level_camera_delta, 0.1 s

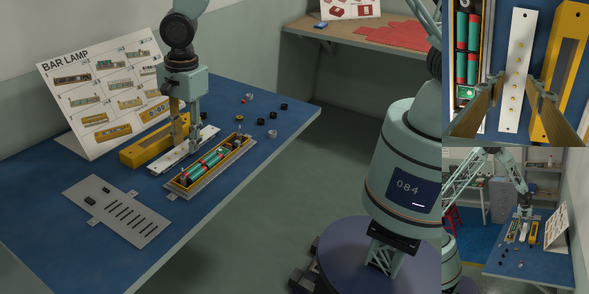R -103 592 867, -1 100 0, -80 0 60, 47. Base. Camera 1408, 0 58 82, 100 0 0

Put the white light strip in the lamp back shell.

R500495500500500500489 B500500500
